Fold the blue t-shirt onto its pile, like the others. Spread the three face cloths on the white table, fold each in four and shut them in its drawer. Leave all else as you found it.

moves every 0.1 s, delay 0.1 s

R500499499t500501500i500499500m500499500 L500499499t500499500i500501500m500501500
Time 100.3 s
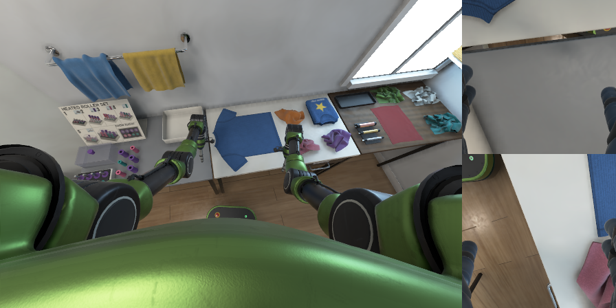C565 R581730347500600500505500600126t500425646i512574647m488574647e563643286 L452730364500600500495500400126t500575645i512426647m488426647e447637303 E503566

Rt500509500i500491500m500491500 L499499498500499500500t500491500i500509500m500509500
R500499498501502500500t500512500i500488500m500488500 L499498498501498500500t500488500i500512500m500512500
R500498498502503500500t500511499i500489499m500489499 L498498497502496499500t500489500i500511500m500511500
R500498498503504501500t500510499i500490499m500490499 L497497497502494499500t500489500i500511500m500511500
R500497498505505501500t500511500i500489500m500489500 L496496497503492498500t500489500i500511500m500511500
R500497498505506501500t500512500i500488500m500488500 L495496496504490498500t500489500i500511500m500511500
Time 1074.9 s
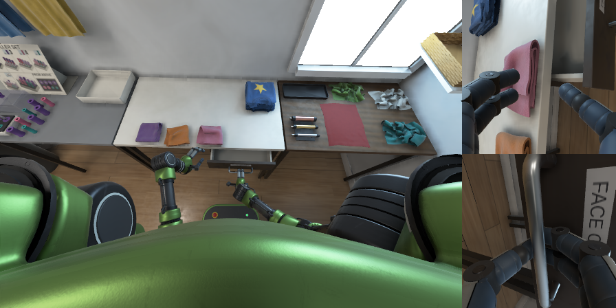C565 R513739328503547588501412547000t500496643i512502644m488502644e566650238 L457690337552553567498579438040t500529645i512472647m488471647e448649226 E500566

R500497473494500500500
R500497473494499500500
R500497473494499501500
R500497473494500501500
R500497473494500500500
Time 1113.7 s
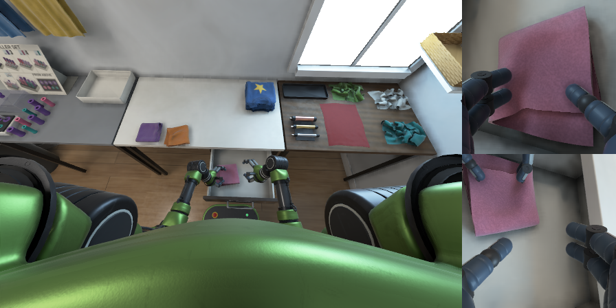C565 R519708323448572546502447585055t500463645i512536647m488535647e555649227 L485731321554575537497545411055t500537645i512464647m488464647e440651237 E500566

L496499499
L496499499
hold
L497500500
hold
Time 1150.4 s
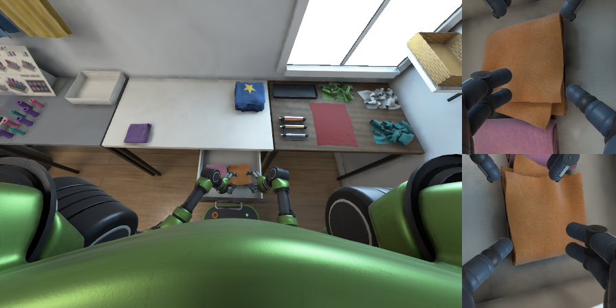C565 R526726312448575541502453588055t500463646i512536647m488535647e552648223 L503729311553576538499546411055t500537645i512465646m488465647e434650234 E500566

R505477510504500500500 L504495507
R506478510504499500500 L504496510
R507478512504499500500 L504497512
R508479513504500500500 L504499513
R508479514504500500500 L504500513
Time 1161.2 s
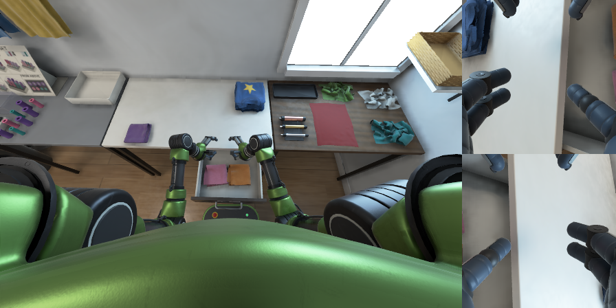C565 R500689350447562558501432573058t500462646i512537647m488537647e554652248 L475689350554562557499568427058t500538646i512464646m488463647e443652245 E500566

hold
B500502500
B500508500
B501516500
R498499499 B502524500
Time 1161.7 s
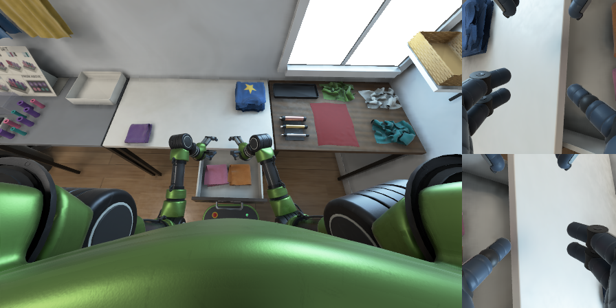C565 R499689350447562558501432573058t500462646i512537647m488537647e553652248 L474689350553562558499568427058t500538646i512464646m488463647e442652245 E500566

B502532500
B502539500
B502546499
R499499499 B503551499
B503556500
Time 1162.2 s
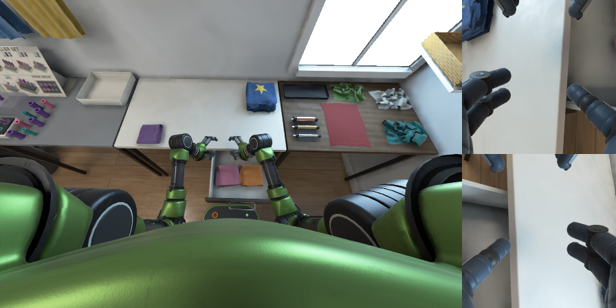C565 R500689350447562558501432573058t500462646i512537647m488537647e556652248 L474689350553562558499568427058t500538646i512464646m488463647e445652245 E500566

B503560500
B503564500
B504567500
B504568500
B504568499
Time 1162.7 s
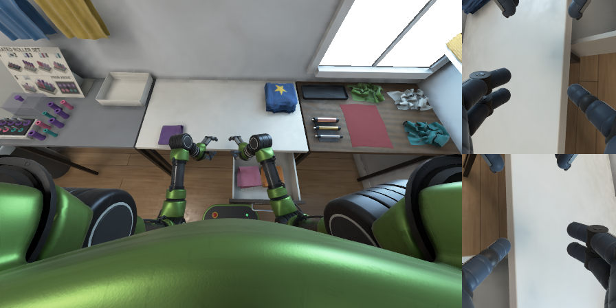C565 R500689350447562558501432573058t500462646i512537647m488537647e557652248 L475689350554562558499569427058t500538646i512464646m488463647e446652245 E500566

B503567499
B503566500
B503563500
B504559500
B503555500
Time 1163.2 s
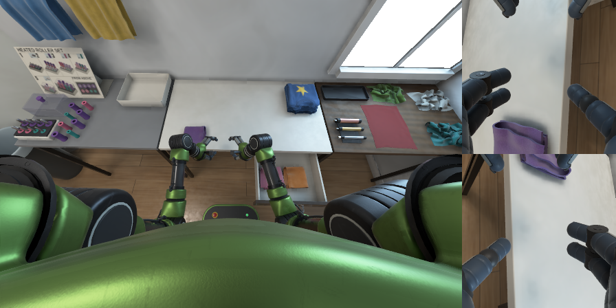C565 R500689350448562558501432573058t500462646i512537647m488537647e558652248 L475689350554562558499569427058t500538646i512464646m488463647e447652245 E500566

B503550499
B502543499
B502536500
B501529500
B501521500
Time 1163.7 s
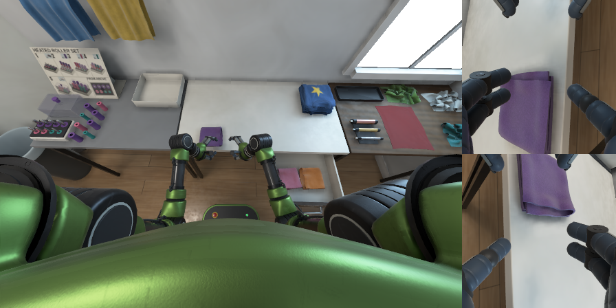C565 R501689350448562558501432573058t500462646i512537647m488537647e556652248 L475689350554562557499569427058t500538646i512464646m488463647e445652245 E500566

B501513500
hold
hold
hold
hold
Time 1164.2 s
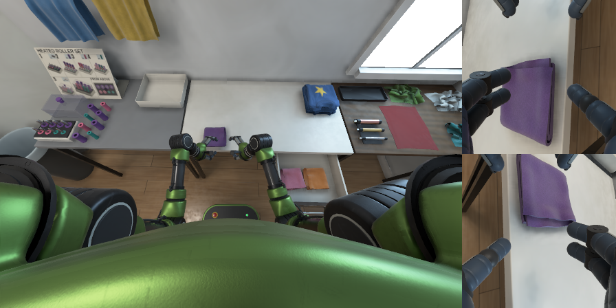C565 R500689350447562558501432573058t500462646i512537647m488537647e554652248 L475689350554562557499568427058t500538646i512464646m488463647e443652245 E500566

hold
hold
R498501500 L498501500
R496502501499500500500 L497502501499500500500
R493504503 L494504503
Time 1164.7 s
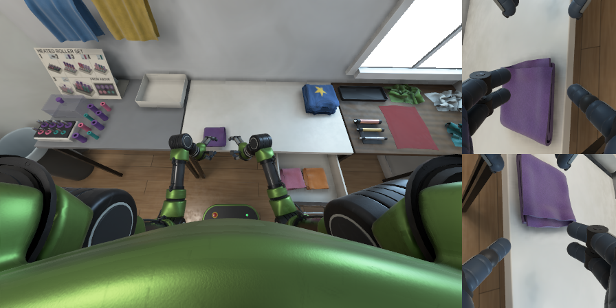C565 R500689350447562558501432573058t500462646i512537647m488537647e554652248 L474689350554562557499568427058t500538646i512464646m488463647e443652245 E500566

R490506504498500500500 L491506504498500500500
R488508505498500500500 L488508505498500500500
R486509505498500500500 L487509506497500500500
R486509506498499500500 L487509505
R486509506498499500500 L487509506497499500500
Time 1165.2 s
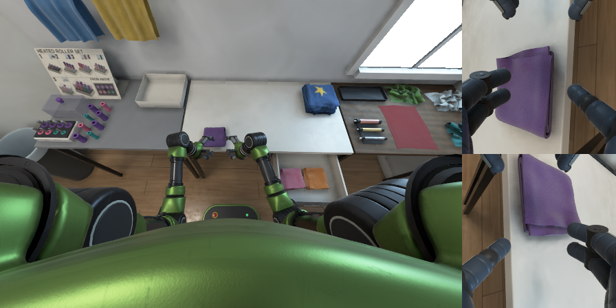C565 R495693353448564556501434575058t500462646i512537647m488537647e552652253 L470693352554564555499566425058t500538646i512464646m488463647e443652248 E500566

R486509506497500500500 L488509506
R486509506497500500500 L488509506497499500500
R486509506 L487509505
R486508506498500500500 L487509506497500500500
R486508505498500500500 L488509505
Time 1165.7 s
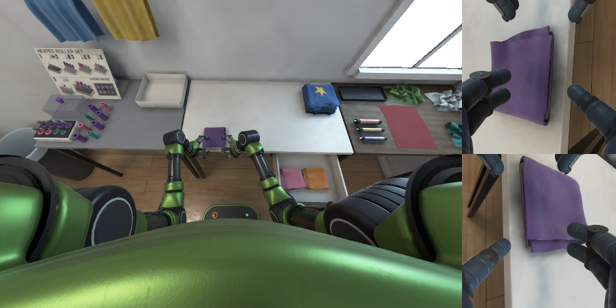C565 R488697356447566554501437578058t500462646i512537647m488537647e550651259 L464697355554566553500563422058t500538646i512464646m488463647e443652253 E500566

R488507505498499500500 L489508504498500501500
R491506503498499500500 L491506503498500501500
R494504502 L494504503
R496502501
hold
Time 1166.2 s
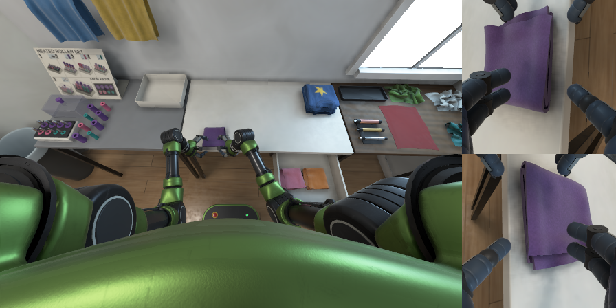C565 R483700358447568551500440580058t500462646i512537647m488537647e547651264 L460700357553568551500560420058t500538646i512464646m488463647e442652257 E500566

L500499499
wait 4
R501499499
R502499499
hold
hold
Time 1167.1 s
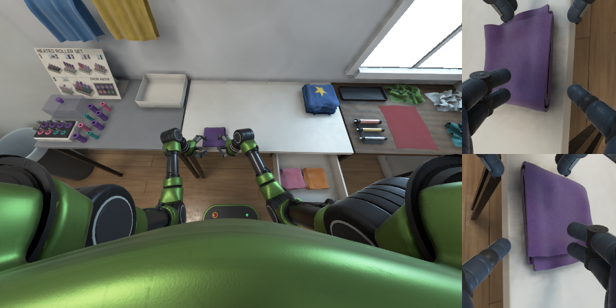C565 R483700358447568551500440580058t500462646i512537647m488537647e547651264 L459700357553568551500560420058t500538646i512464646m488463647e442652257 E500566

hold
R500501499499500500500 L501501500499500500500
R500502500498500500500 L501503500498500500500
R500505501497500500500 L500505501497500500500
R500506502495500500500 L500506502495500500500
R500508502495500500500 L500507503495500500500
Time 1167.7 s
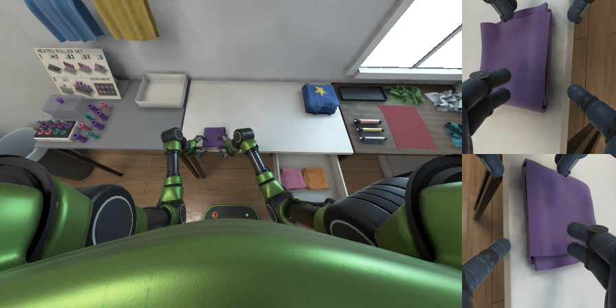C565 R483702358447569549500442581058t500462646i512537647m488537647e547650265 L459702358553569549500558419058t500538646i512464646m488463647e442651259 E500566

R500508502494500500500 L500508502494500500500
R500508502494500500500 L500508502494500500500
R500508502494500500500 L500508502494500500500
R500508501495500500500 L501508503495500500500
R500508501495500500500 L501507503495500500500
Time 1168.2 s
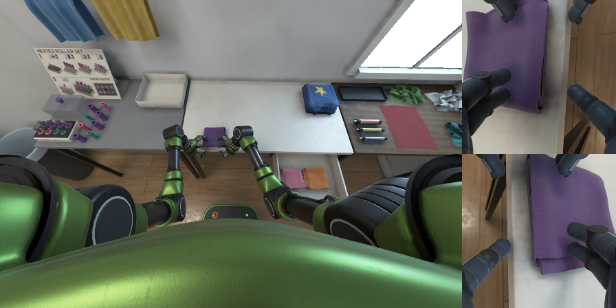C565 R483706359447573543500450587058t500462646i512537647m488537647e545649270 L459706359553573542500550414058t500538646i512464646m488463647e441651264 E500566

R500506502496500500500 L500506502496500500500
R500505501497500500500 L500505501497500500500
R500502500498500500500
hold
hold
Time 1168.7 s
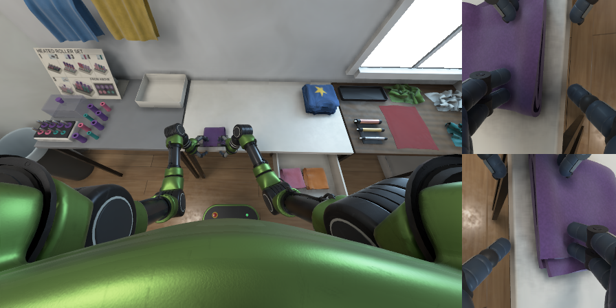C565 R483708360447575539500454589058t500462646i512537647m488537647e544648274 L459709360554575539500546411058t500538646i512464646m488463646e441650269 E500566

R500500498501500500500
L500500498501500500500
R500501496503500500500 L500500496502500500500m500501500
R500500495504500500500 L500501494504500500500
R501501492505500500500 L501501492505500500500
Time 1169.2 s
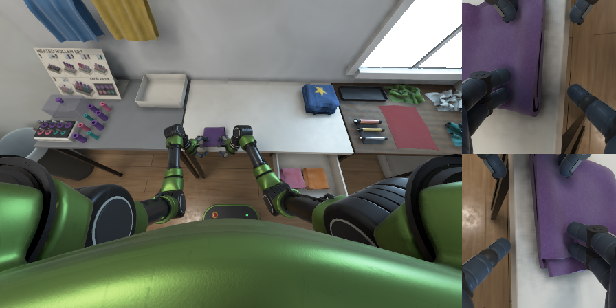C565 R483709359447575540500452588058t500462646i512537647m488538647e544648273 L459709359554574540500547412058t500538646i512464646m488462647e441650268 E500566

R501501492505500500500 L501501491506500500500
R501503492507500500500 L501502492507500500500
R500503492508500500500m500499500 L500503492508500500500
R500503491510500500500 L500503492509500500500
R500503491511500500500m500498500 L501503492511500500500
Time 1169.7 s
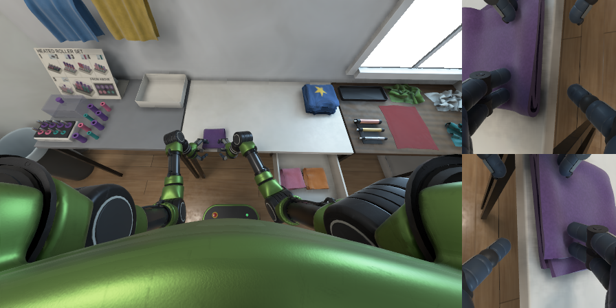C565 R483710356447570548500444583058t500462646i512537647m488538647e546650266 L459710356554570547500556417058t500538646i512463646m488462647e441651260 E500566

R501503492511500500500 L501504492511499500500
R501504492512500500500 L501504492512499500500m500502500
R501504492512500500500 L500504492513500500500
R500504493513500500500m500498500 L500504492513500500500
R501504493514500500500 L500504493513500500500
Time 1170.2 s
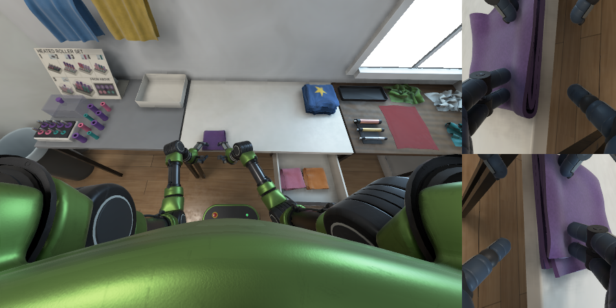C565 R483711353447561560500430571058t500462646i512537647m488538647e550652257 L460712354554560560500571429058t500538646i512463646m488463647e443652250 E500566

R501504493514500501500 L501504493514500500500
R501504493514500501500 L501504493514500500500
R500504494513500500500 L501504493514500500500
R500504494512500500500 L500504495512499500500
R500503496511500500500 L500503496510499500500
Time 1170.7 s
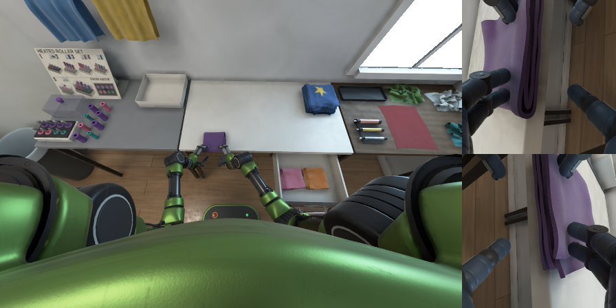C565 R483713351447546571500416555058t500462646i512537647m488537647e554652249 L460713351554546571500584446058t500538646i512463646m488463647e445651240 E500566

R501503496508500500500 L500502496508500500500
R501501497506500500500 L500501497506500500500m500502500
hold
R500500498
R500500499
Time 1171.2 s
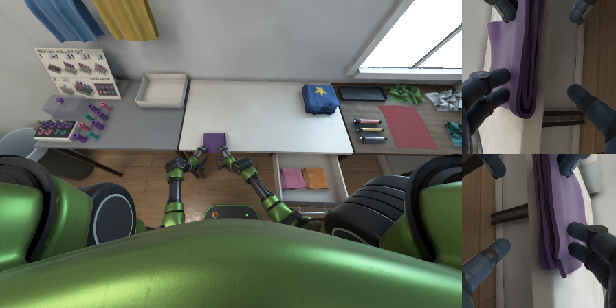C565 R483714351447539575500411545058t500462646i512537647m488537647e556652246 L460714351553538575500589454058t500538646i512463646m488463647e446651236 E500566

Rm500498499
hold
Rt500504500i500496500m500495500 Lt500496500i500504500m500505500
R500498500t500505500i500495500 L500498500t500495500i500505500
R500497500t500505500i500495500 L500497500t500495500i500505500m500505500
R500495501t500505500i500495500m500495500 L500495501t500495500i500505500m500505500
R501494501t500505500i500495500m500495500 L501494501t500495500i500505500m500505500
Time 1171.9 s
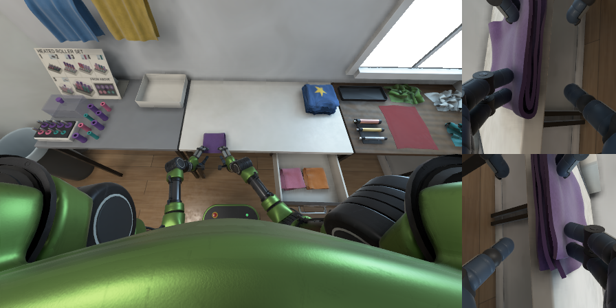C565 R483713351447539575500411545051t500466646i512533647m488534647e556652246 L460714351553538575500589454051t500534646i512467647m488465647e446651236 E500566

R501494502t500505500i500495500m500495500 L501494502t500495500i500505500m500505500
R500494502t500505500i500495500m500495500 L500494502t500495500i500505500m500506500
R500494502t500505500i500495500m500495500 L500494502t500495500i500505500m500506500
R500493502t500505500i500495500m500495500 L500494502t500495500i500505500m500506500
R500493502t500505500i500495500m500495500 L500493502t500495500i500505500m500506500
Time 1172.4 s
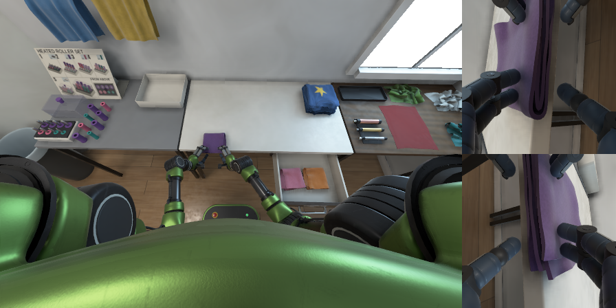C565 R483711352447539575500411546037t500473646i512526647m488528647e556652246 L460711352553539575500589454036t500527646i512474647m488472647e446651236 E500566

R500494502t500505500i500495500m500495500 L500493502t500495500i500505500m500506500
R500494501t500505500i500495500m500495500 L500494501t500495500i500505500m500506500
R500495501t500505500i500495500m500495500 L501495501t500495500i500505500m500506500
Rt500505500i500495500m500495500 Lt500495500i500505500m500506500
Rt500505500i500495500m500495500 Lt500495500i500505500m500506500
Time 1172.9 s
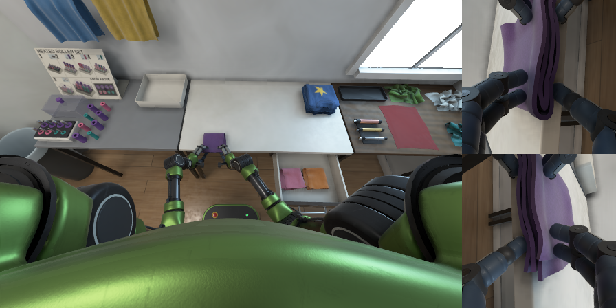C565 R483709353447539575500411546022t500481646i512519647m488521647e556652246 L460709353553539575500589454021t500519646i512481647m488481647e445651236 E500566

Rt500505500i500495500m500494500 Lt500495500i500505500m500506500
Rt500505500i500495500m500494500 Lt500495500i500505500m500506500
Rt500506500i500494500m500494500 Lt500494500i500506500m500507499
Rt500506499i500494499m500493499 Lt500494500i500506500m500508499
Rt500507499i500493499m500492499 Lt500498499i500507499m500508499
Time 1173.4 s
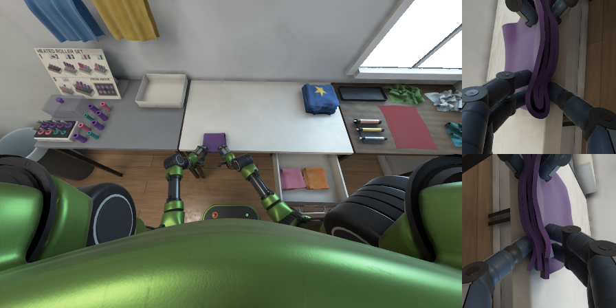C565 R483708353447539575500411546010t500487647i512513648m488515648e555652246 L460708353553538575500589454010t500513647i512486648m488487648e445651237 E500566

Rt500502499i500492499m500491499 Li500509499m500509499
Rm500496499 Li500509498m500504498
Rt500510496i500492497m500491496 Li500509499
Rt500519492i500488494m500486494 L500500499t500494498i500506498m500507497
Rt500524488i500484491m500481491 Lt500485493i500512494m500515494
Rt500522489i500484492m500482492 Lt500476488i500519490m500522490
Rt500515494i500489496m500487495 Lt500472485i500523488m500525488
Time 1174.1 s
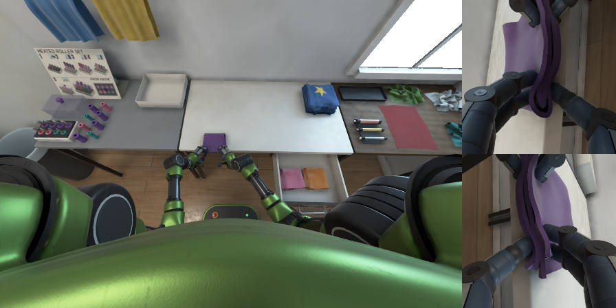C565 R483708353447539575500411546006t500488646i512510647m488512648e555652246 L460708353553538575500589454007t500515646i512491648m488490648e445651237 E500566

Rt500515494i500489496
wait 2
R500498499 L500498499
R500496499 L500497499
R500493499499500500500 L500494499499500500500
R501492499 L500492498
R501490499498500500500i500488495 L500489498498500501500
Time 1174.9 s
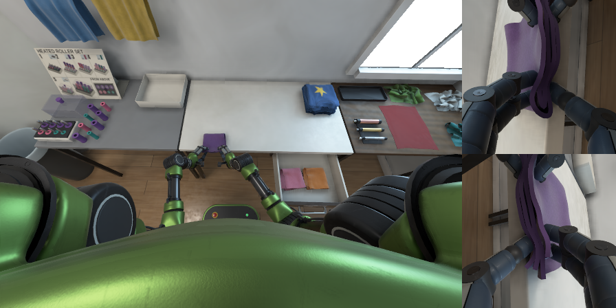C565 R483707353447539575500411546007t500488646i512511648m488513648e556652246 L460707353553539575501589454006t500514646i512491648m488492647e445651236 E500566

R501488498498500500500t500516493 L500488498498500501500m500522489
R500485497497500500500t500517493 L500486498497500500500
R500485497497500500500i500487494m500486494 L500485497497500500500
R500483496497500500500t500518492 L500483496497500500500
R501482496497500500500i500486494m500485494 L500482496497500500500
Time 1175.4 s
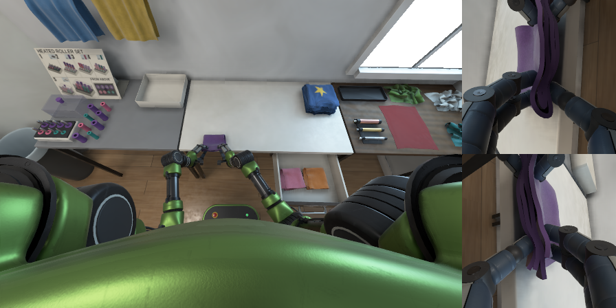C565 R483701352447542573500413550006t500488646i512510647m488512648e556652246 L460701352553542574500587450005t500514646i512491648m488492647e445651236 E500566

R501482495496500500500 L500481495496500500500
R501482495496500500500t500519491 L500481495496500500500i500522489
R501481494495500500500i500485494m500484493 L501481494495500500500
R501480492495500500500t500520490i500485493 L501480493495501500500
R502479490494500500500 L501479491494501500500
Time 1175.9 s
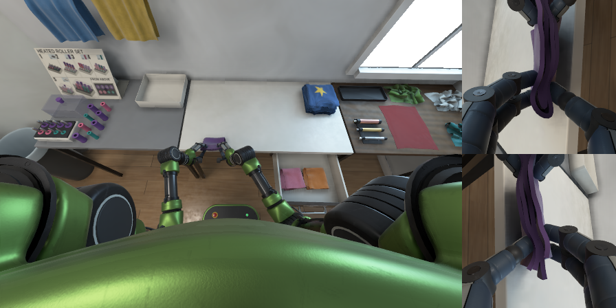C565 R483693350447547570500417556006t500488646i512510647m488512648e556652246 L460693350553547571500583444005t500515646i512491647m488492647e446651235 E500566

R502480489494500500500t500521490i500484493m500483493 L502480490494500500500
R503482489494500500500 L503482489494500500500
R503484489495500500500t500523489i500483492m500482492 L503484488495500500500
R504487489495500500500t500523488 L503487488495500500500
R504491489495500500500i500482492m500481492 L504491489495500500500
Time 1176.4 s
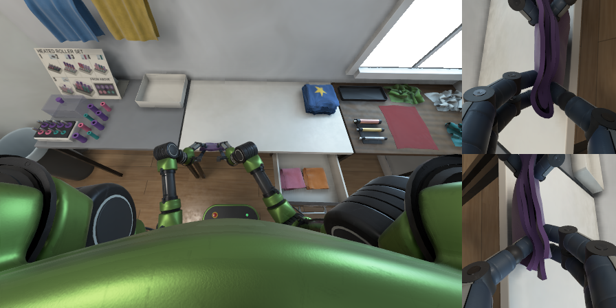C565 R484685345447553566500422563006t500488646i512510647m488512647e556652245 L461685345553553566500578437005t500515646i512492647m488492647e445651235 E500566

R506494489495500500500t500524488 L506493489495500500500
R509495488496500500500t500524487m500481491 L508495488496501500500
R512496488497500500500t500525487i500482491m500480491 L511496487496501500500
R514497487497500500500i500481491 L514498487496500500500
R517498487496500500500t500526486 L517498487496500500500
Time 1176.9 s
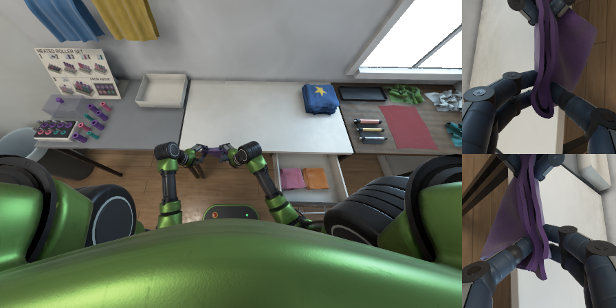C565 R488683340447558562500426568005t500488646i512510647m488512647e557652243 L464683340553558562500573432005t500515646i512492647m488492647e445650233 E500566

R518498488 L518498488497500500500
R518498490497500500500m500479490 L518498490497500500500
R518499491497500500500t500527485i500480490 L517498491497500499500
R518499493497500500500 L517499492497500499500
R517499494t500528485i500479490m500478490 L517499493
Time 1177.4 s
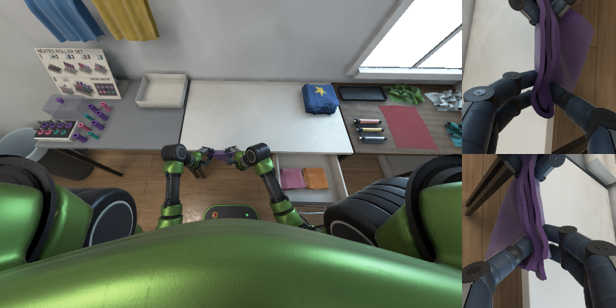C565 R496682336447561559500430571005t500488646i512509647m488511647e559651238 L472682336553561559500570428005t500515646i512492647m488492647e443650230 E500566

R517499494498500500500 L516499494498500500500
R516499495 L515499495
R515500496498501500500 L514500496
R513500497 L513500497499501500500
R511499498499500500500 L511500498
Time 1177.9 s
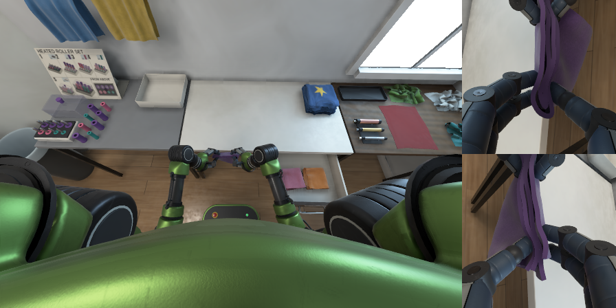C565 R503682334447562558500432573005t500488646i512509647m488511647e559650234 L480682334553562558500568427005t500515646i512492647m488492647e441650230 E500566

R509499498 L509499499499500500500
R507500499499500500500 L506499499
R506500499 L505499499499500500500
hold
L501500499
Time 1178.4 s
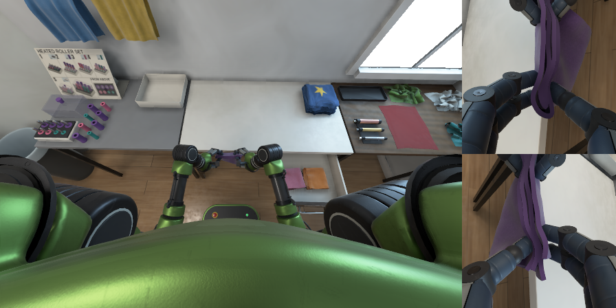C565 R507682333447563557500433574005t500488646i512509647m488511647e558650233 L483682334553563557500567426005t500515646i512492647m488492647e440650231 E500566

hold
hold
hold
hold
hold
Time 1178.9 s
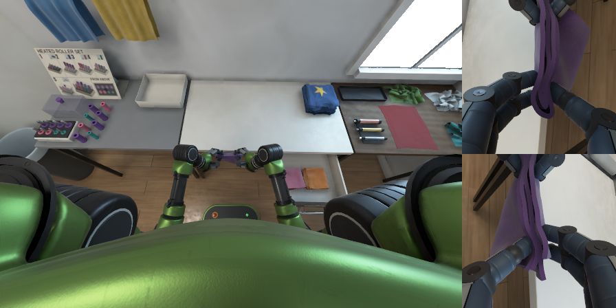C565 R507682333447563557500433574005t500488646i512509647m488511647e558650233 L483682334553563557500567426005t500515646i512492647m488492647e440650231 E500566

B500498500
B499492500
B498483500
B498473500
B497463501
